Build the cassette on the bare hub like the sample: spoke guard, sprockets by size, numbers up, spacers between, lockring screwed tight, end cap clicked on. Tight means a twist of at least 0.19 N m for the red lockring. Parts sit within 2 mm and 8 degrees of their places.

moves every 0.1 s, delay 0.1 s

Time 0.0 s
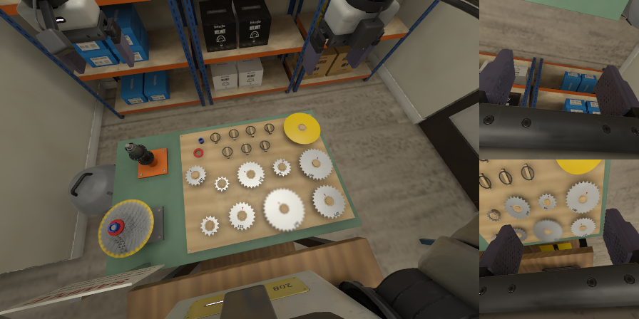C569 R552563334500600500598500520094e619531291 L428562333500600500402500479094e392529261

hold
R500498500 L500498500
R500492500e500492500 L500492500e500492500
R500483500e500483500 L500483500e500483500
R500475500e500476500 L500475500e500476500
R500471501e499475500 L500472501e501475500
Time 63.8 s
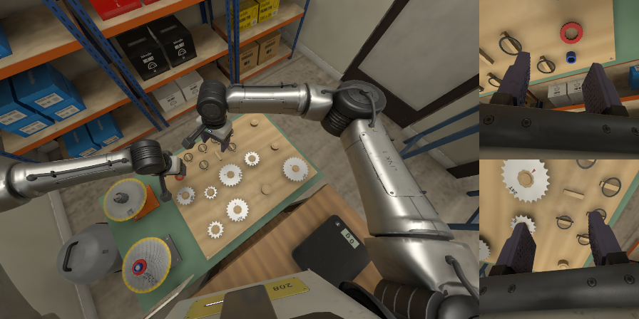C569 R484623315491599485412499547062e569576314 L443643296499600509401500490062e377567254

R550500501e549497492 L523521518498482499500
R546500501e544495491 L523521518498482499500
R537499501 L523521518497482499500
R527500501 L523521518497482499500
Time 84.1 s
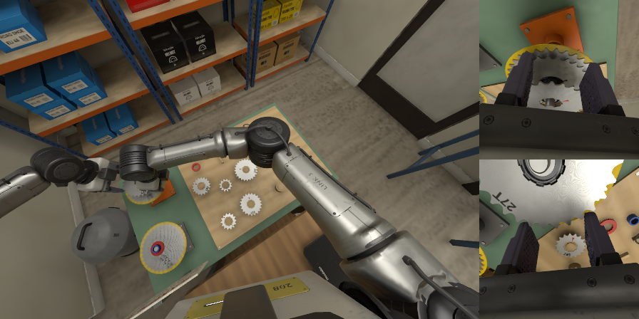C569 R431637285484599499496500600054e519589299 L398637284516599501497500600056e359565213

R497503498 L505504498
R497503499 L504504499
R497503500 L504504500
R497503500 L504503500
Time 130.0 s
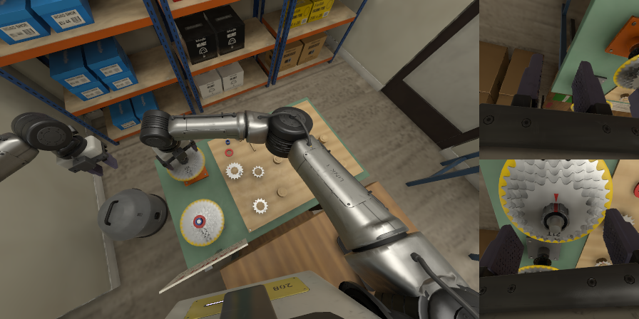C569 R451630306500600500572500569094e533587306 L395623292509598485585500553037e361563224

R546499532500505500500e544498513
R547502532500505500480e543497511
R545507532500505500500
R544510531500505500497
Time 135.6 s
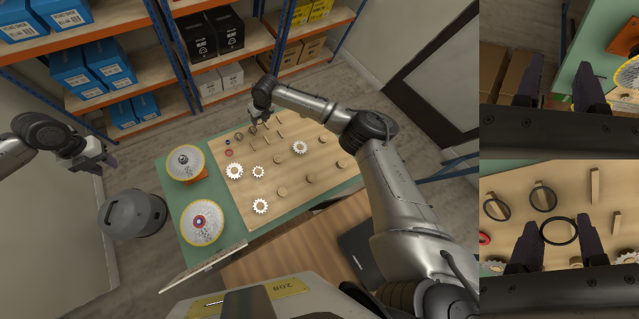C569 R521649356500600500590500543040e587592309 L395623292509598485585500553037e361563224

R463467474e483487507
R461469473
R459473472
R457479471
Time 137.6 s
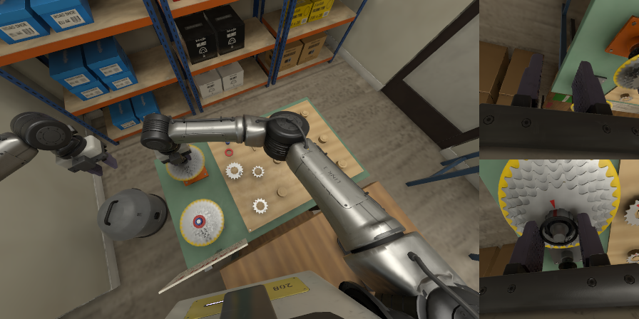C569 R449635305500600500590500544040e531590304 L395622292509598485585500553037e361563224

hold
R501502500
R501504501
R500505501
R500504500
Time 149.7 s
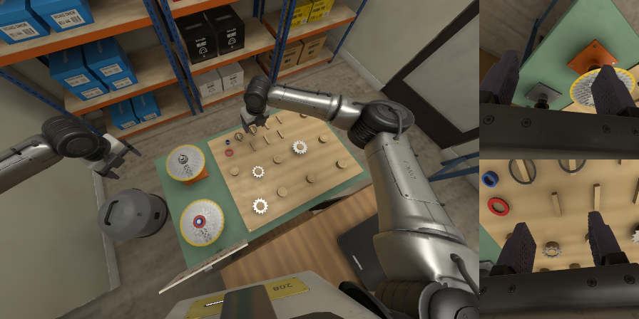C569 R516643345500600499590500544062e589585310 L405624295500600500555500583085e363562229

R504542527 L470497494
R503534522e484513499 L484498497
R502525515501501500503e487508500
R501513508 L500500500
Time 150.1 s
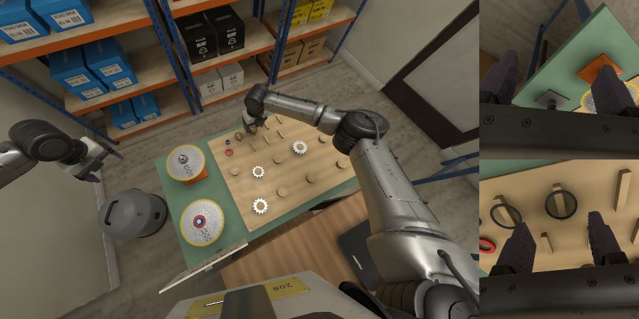C569 R517659355500600500590500544062e582593309 L394623292500600500555500583085e360562220

R500505503
hold
hold
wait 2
R500507500
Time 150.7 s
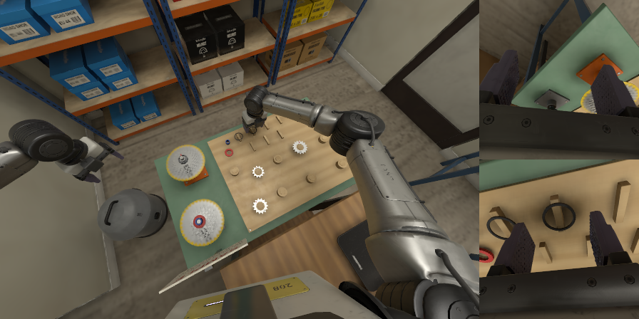C569 R517661356500600500590499543065e580594309 L394623292500600500555500583085e360562220

R500514499
R500518498499499501500
R500515499
R500509500500500500500
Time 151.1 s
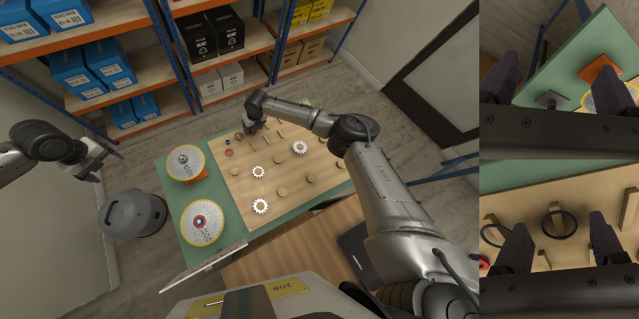C569 R517666356500600499590501544065e580597308 L394623292500600500555500583085e360562220

hold
R500500501
R500500500500500500468
R500500500
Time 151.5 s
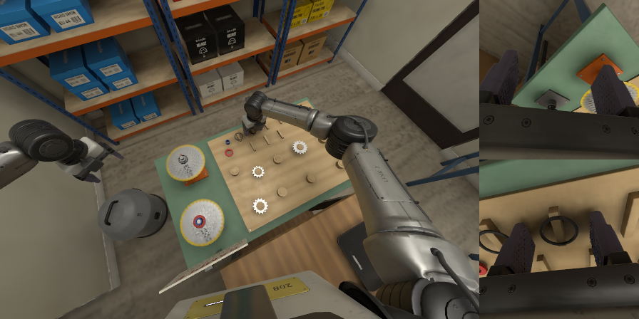C569 R517668356500600500590500543065e579598308 L394623292500600500555500583085e360562220

hold
hold
hold
hold
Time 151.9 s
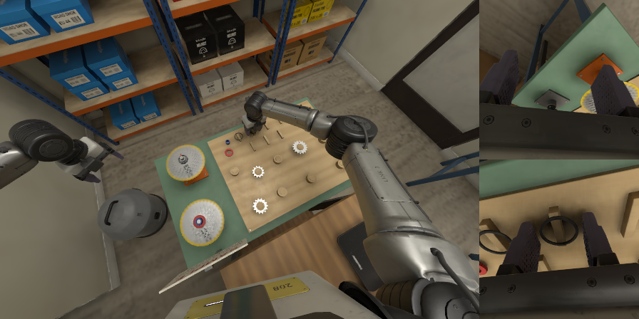C569 R517668356500600500590500543046e579598308 L394623292500600500555500583085e360562220

hold
hold
R500498500
R500492500
R500486500500500500490
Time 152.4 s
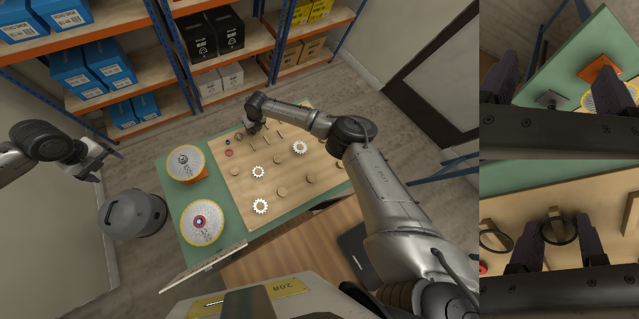C569 R517667356500600500590500543040e579598308 L394623292500600500555500583085e360562220

R500482501
R500483501
R500489500
hold
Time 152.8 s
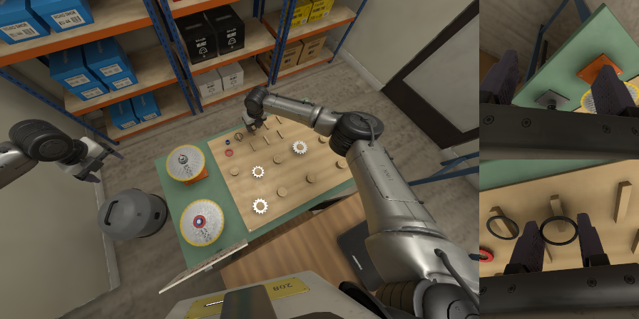C569 R517661356500600500590500543040e580595309 L394623292500600500555500583085e360562220

hold
R500500500
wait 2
R493496494
R483490487
R471483479e491492504
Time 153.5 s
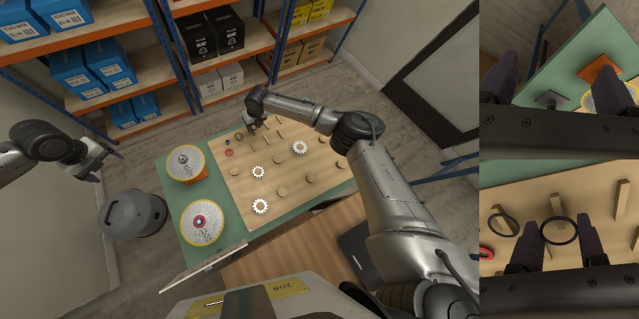C569 R517660356500600500590500543040e581594309 L394623292500600500555500583085e360562220

R464478474e487490505
R460475471e481490506
R458474469
R458474469
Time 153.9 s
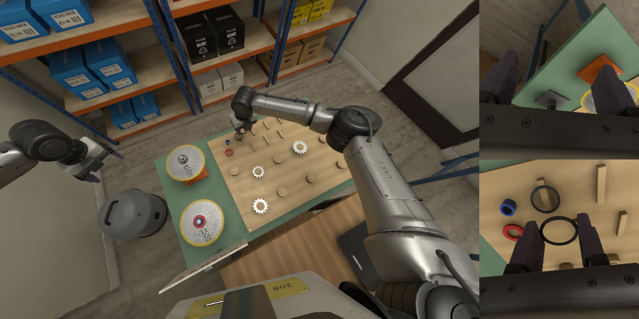C569 R503651346500600500590500543040e576591311 L394623292500600500555500583085e360562220

R457474469
R457474469
R457474469
R458474469e466488501
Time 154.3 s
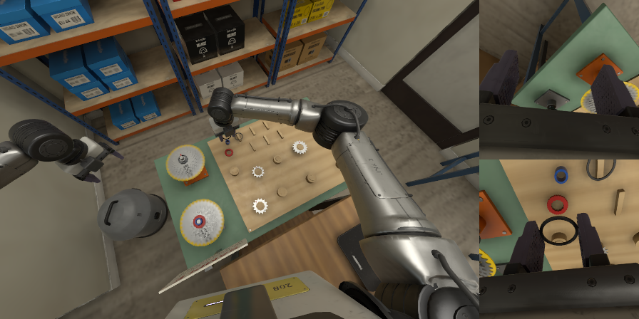C569 R486641333500600500590500543040e565588312 L394623292500600500555500583085e360562220

R458475469e464486500
R458475468
R457478468
R456485468
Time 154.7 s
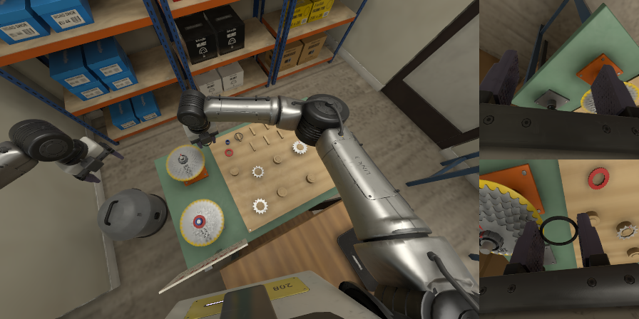C569 R469630320500600500590500543040e550583312 L394623292500600500555500583085e360562220

R457496469
R466508475
R478517483
R490520493
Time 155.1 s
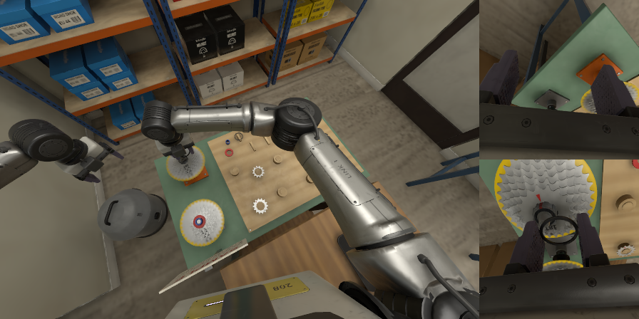C569 R452628307500600500590500544040e534583307 L394622292500600500555500583085e360562220

R497518498
R500511500
hold
hold
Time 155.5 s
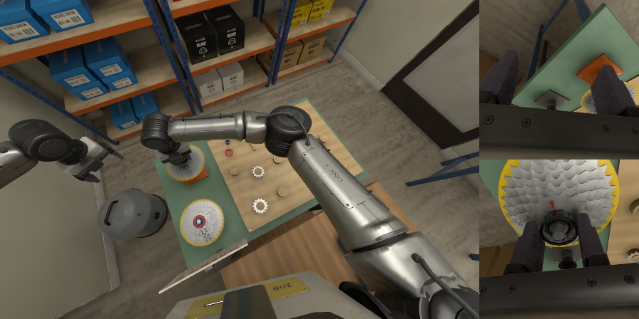C569 R450634305500600500590500543040e531587305 L394623292500600500555500583085e360562220

hold
R500502500
R500504500
R500505500
R500504500
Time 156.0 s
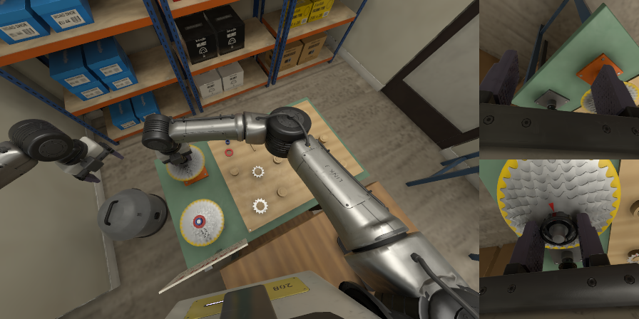C569 R450636305500600500590500543040e531587305 L394623292500600500555500583085e360562220

R500504500
R500504500
hold
hold
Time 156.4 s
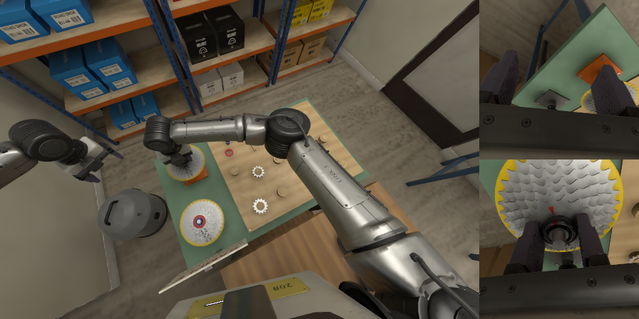C569 R450637305500600500590500543040e531588305 L394623292500600500555500583085e360562220

hold
R500501500
R500502500500500500512
R500502500
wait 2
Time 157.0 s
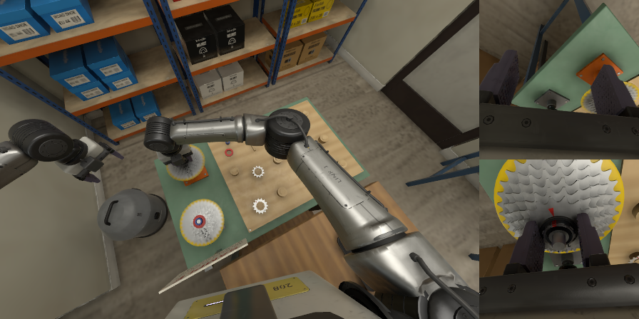C569 R450638305500600500590500543040e531588305 L394623292500600500555500583085e360562220

hold
hold
hold
hold
R500490500e499492502
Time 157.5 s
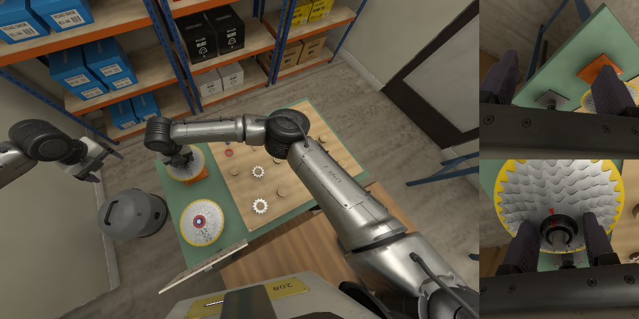C569 R449638305500600500590500543052e531588305 L394623292500600500555500583085e360562220

R502479501500500500513e502484505
R511471503e513482509
R524472506500501500529e523488511 Le501497500
R540480508e537494513
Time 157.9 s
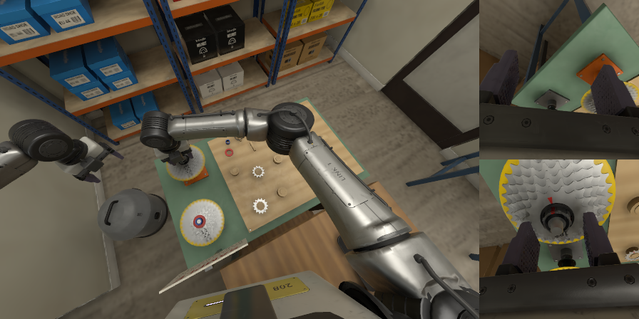C569 R451631306500600500590500543052e533584307 L394622292500600500555500583085e360562220

R550491511500502500530e548498513
R556503512e555502511
R556510512500502499500
R556515512500502499500
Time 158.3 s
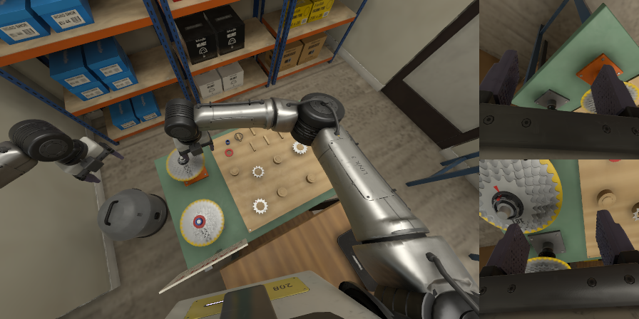C569 R469626310499600500591500542083e551582312 L394623292500600500555500583085e360562220

R555517512500502500500
R555519512500502500500
R554519512
R554519512499502499500e552504490
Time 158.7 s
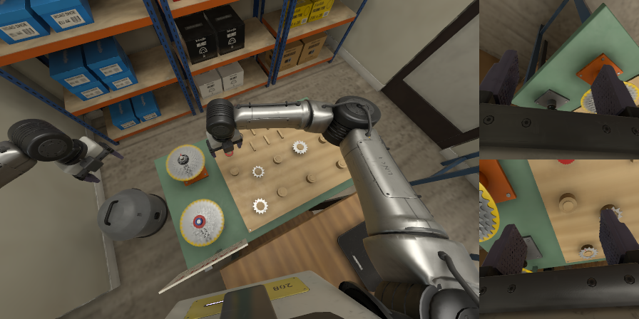C569 R492632315500600501592500539086e574586312 L394622292500600500555500583085e360561220

R554518512499502500500e550501488
R554518512500502500500
R554518511500502500500
R554518511500502499500
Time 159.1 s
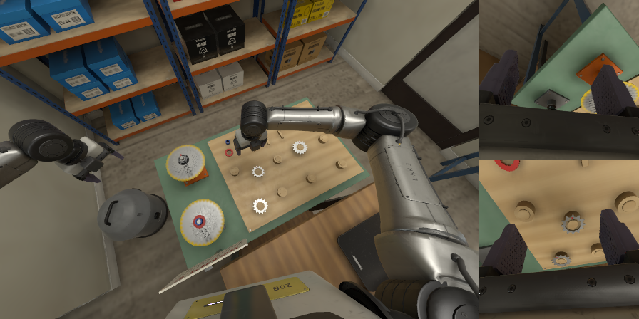C569 R514640320500600500593500537086e595587308 L394623292500600500555500583085e360562220

R554518512500502499500
R554518512500502500500
R554518512500502500500e538495478
R554518512500502500500
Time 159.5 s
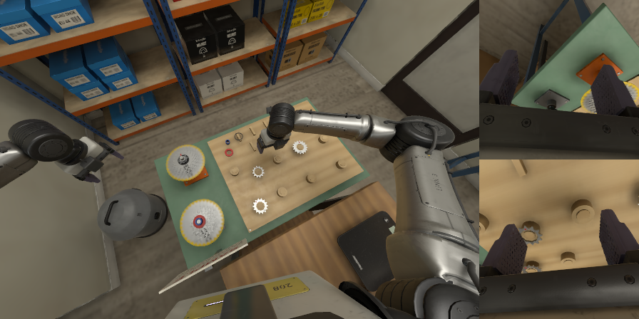C569 R536647325500600500594500534086e613588299 L394623292500600500555500583085e360561220

R554517512500502500500
R553517511500502500500
R550516511
R541514509501501500500
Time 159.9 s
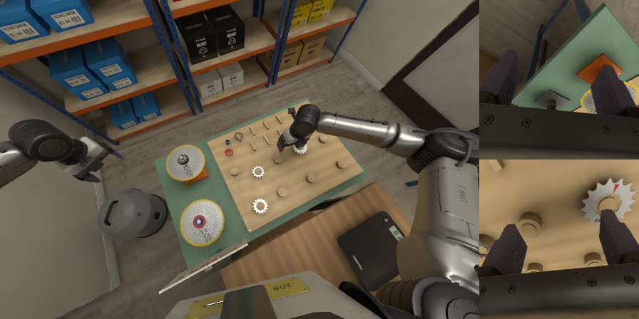C569 R558654330500600500595500531086e626587290 L394623292500600500555500583085e360561220

R529510507501501500500
R515505503
hold
hold
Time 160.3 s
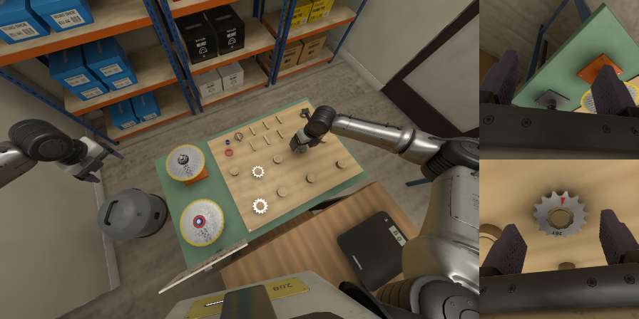C569 R571659333500600500595500530086e632586285 L394623292500600500555500583085e360561220

hold
R500507500500499499500
R500514500500498499500
R500518500499498500500
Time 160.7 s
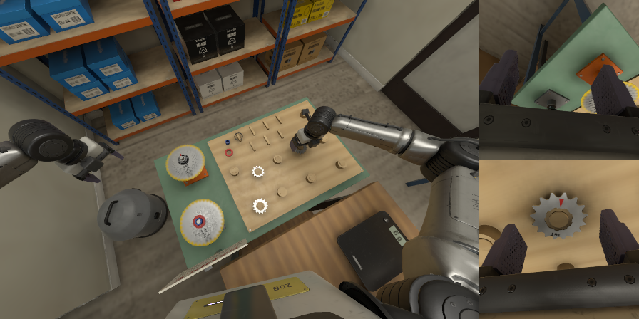C569 R571661333500600500595499531086e632587285 L394623292500600500555500583085e360561220

R500516500
R500510500500499500500
hold
hold
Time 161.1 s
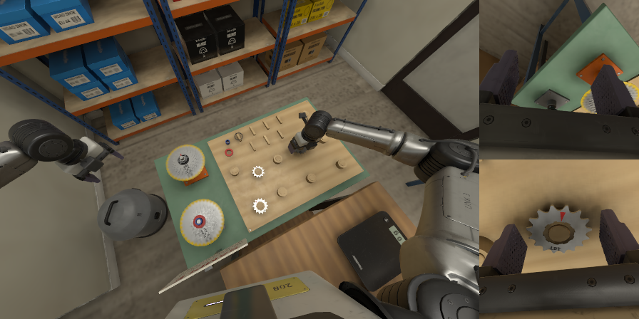C569 R571666333500600500594500533086e630589285 L394623292500600500555500583085e360561220

R500500500500500500473
hold
hold
hold
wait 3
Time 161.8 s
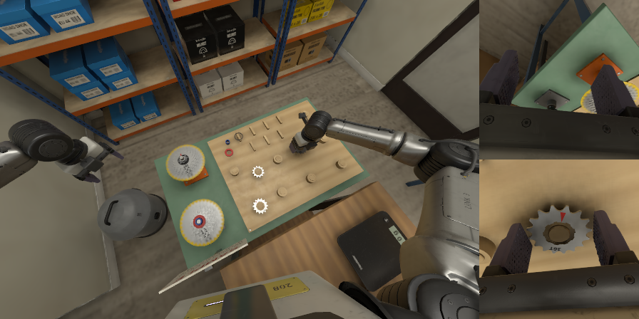C569 R571666333500600500594500533068e630590285 L394623292500600500555500583085e360561220

hold
R500499500
R500493500
R500485500500500500490
R500481500e504489500
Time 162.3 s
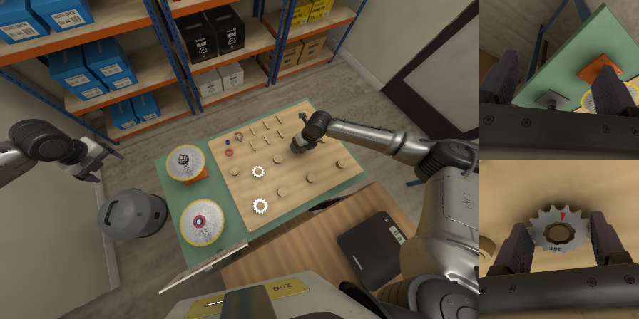C569 R571665333500600500594500533066e630589285 L394623292500600500555500583085e360561220

R500482500
R500489500
hold
hold
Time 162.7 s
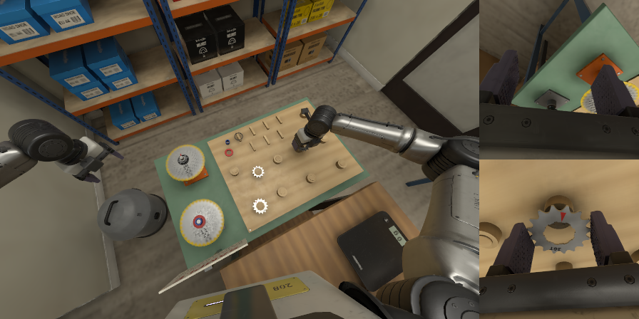C569 R571658333500600500594500533066e632586285 L394622292500600500555500583085e360561220

hold
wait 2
R490497498500499500500
R478494495500498500500
R463490493500496500500
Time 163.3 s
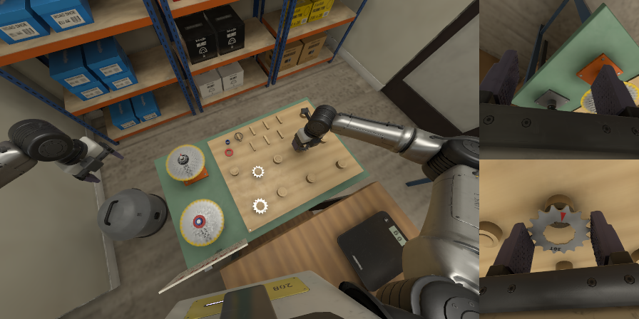C569 R570658333500600500594500533066e631586285 L394623292500600500555500583085e360561220

R453487491500494500500
R447484489500493500500
R445484488500493500500e469501524
R445485488500493500500e466499525
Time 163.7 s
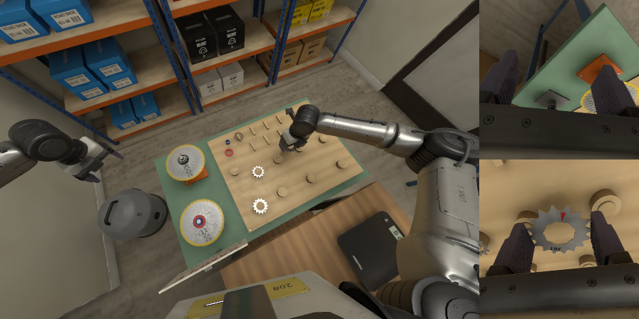C569 R553653329500600500591499540066e623587292 L394622292500600500555500583085e360561220

R445485489500493501500
R445485488499494501500
R445484488500494500500
R445484489500493500500
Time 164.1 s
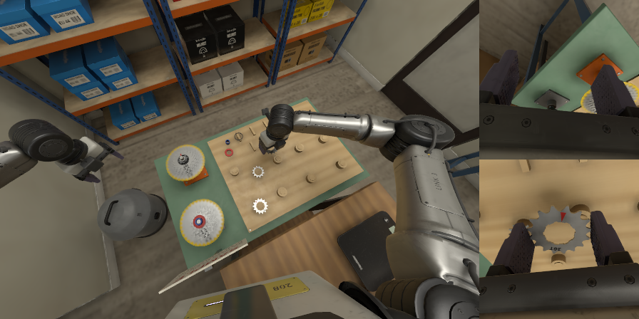C569 R530647324500600500587500549066e608588302 L394623292500600500555500583085e360561220

R445484489500493500500
R445484488500493500500e450495517
R445484488500493500500
R445484489500493501500
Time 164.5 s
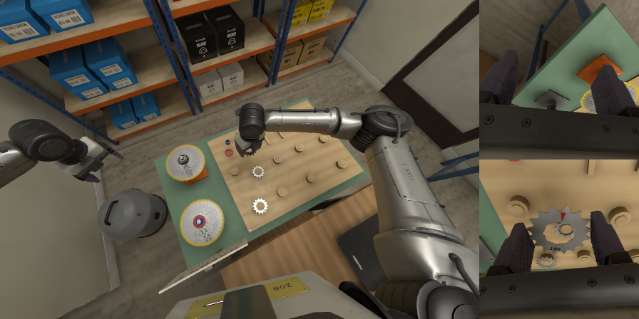C569 R508640319500600500582500557066e588588309 L394623292500600500555500583085e360561220

R445484489500493501500
R445485488500493500500
R445485488500494500500
R444486488500494500500e445490499
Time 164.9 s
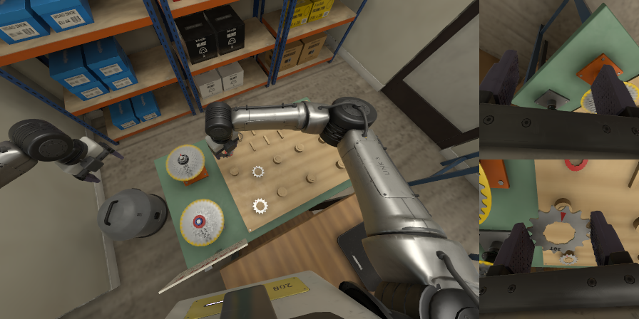C569 R485634314500600500576500565066e567586313 L394623292500600500555500583085e360561220

R444487488500493500500
R445492488500493500500
R447496489500493501500
R458503491501495501500
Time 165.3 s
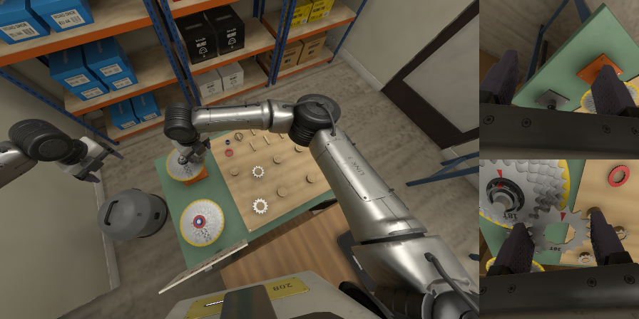C569 R462629309501600499570500572066e544583310 L394622292500600500555500583085e360561220

R471509494501496501500
R486515497
R496517500
R500512500
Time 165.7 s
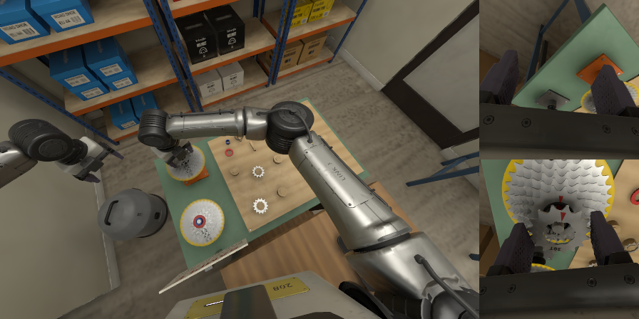C569 R449632306500600500565500576066e531584306 L394622292500600500555500583085e360561220

hold
hold
hold
R501501500
R501503500
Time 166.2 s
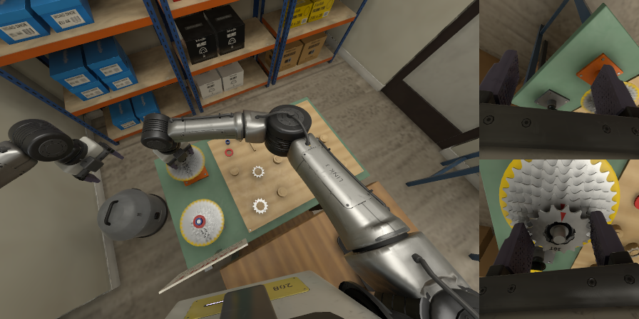C569 R449635306500600500565500576066e531586305 L394622292500600500555500583085e360561220

R500504500
R500503500
R500503500
R500503500
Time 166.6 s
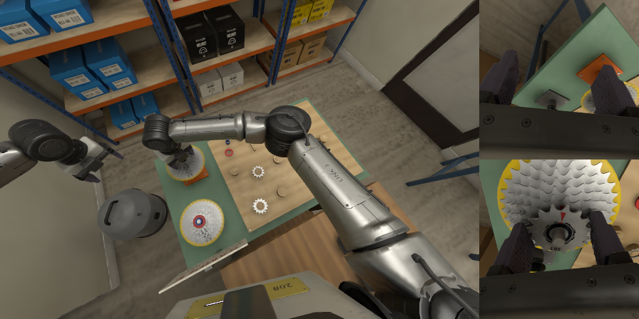C569 R449636306500600500565500576066e531586305 L394622292500600500555500583085e360561220

R500503500
hold
hold
hold
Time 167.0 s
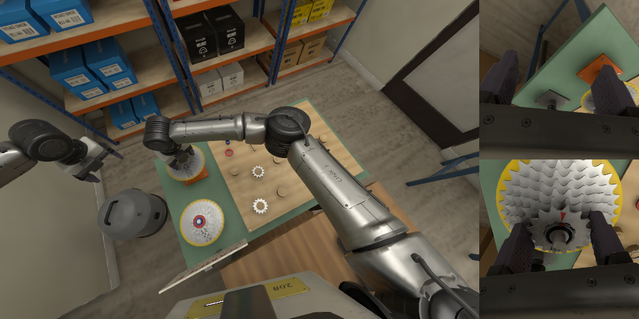C569 R449637306500600500565500576066e531587305 L394622292500600500555500583085e360561220

R500501500
R500503500500500500511
hold
hold
hold
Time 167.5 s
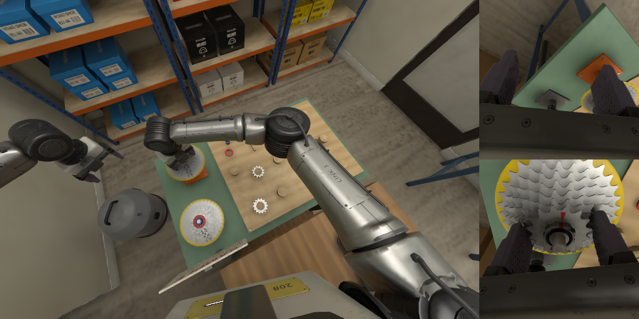C569 R449638306500600500565500576076e531587305 L394622292500600500555500583085e360561220

hold
hold
R500490500
R502480501e501486504
R508474507500502500497
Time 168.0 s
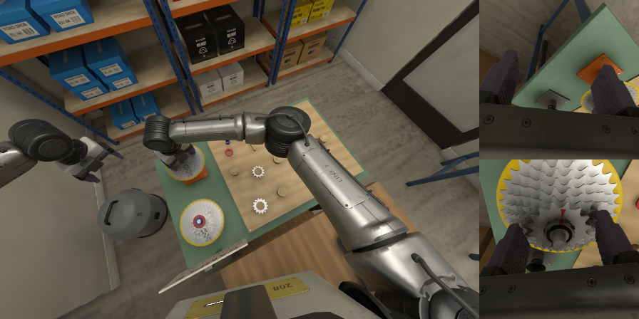C569 R449635306500600500565500576077e531587305 L394623292500600500555500583085e360561220

R517476515500504499500
R530485524500507499500
R539494531500509500491
R544502534500510500500
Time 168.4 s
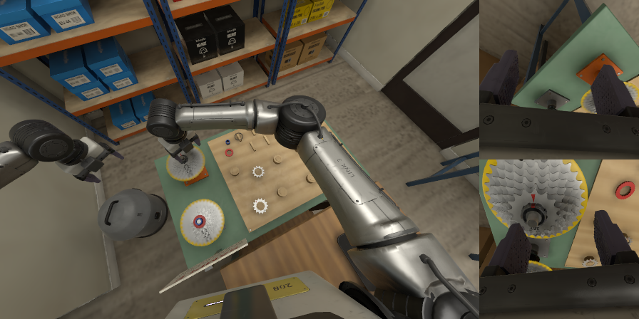C569 R458628313500600500570499571070e537582309 L394623292500600500555500583085e360562220

R543507534500510500500
R541514533500509500500e538505505
R540521532500509500497e534507503
R537528529500508500500e529509501
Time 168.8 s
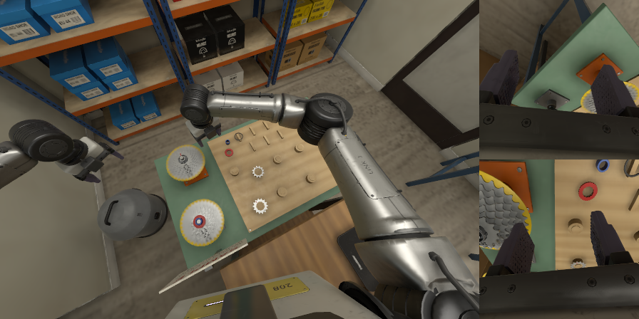C569 R475631327500600500579500561064e554583312 L394623292500600500555500583085e360561220

R534534527500508499500e525514498
R532538525500507500500
R531539524500507500500
R530538523500507500500
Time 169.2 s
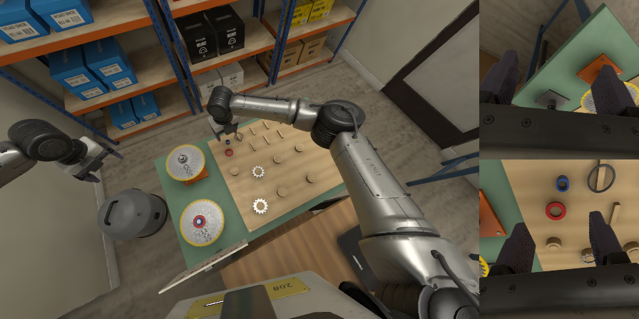C569 R489645338500600500586500552064e565588312 L394622292500600500555500583085e360561220

R528536522500506500500
R522530518500505500500
R516521513500504500500
R508511506
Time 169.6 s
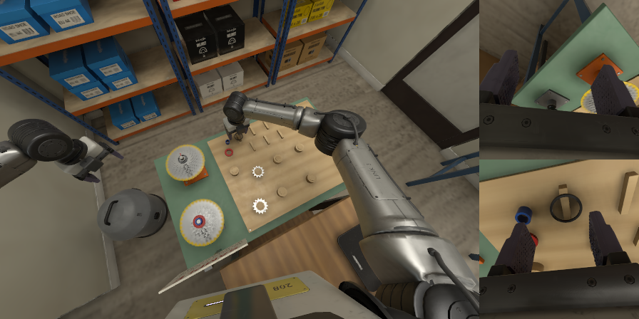C569 R499659346500600499590500545064e570595310 L394622292500600500555500583085e360561220

hold
R500500500
hold
R500501501
R500507500
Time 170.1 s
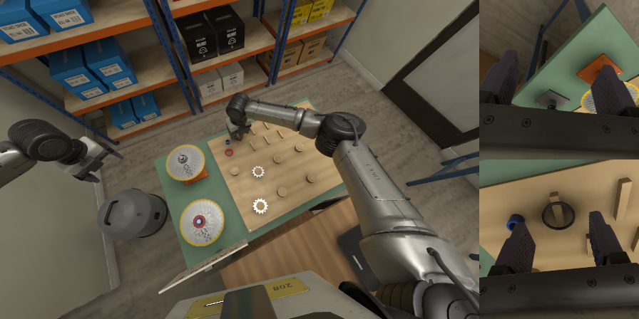C569 R500660347500600500590500544064e571596309 L394622292500600500555500583085e360561220

R499514500
R499517499
R500515500e496504498
R500509500
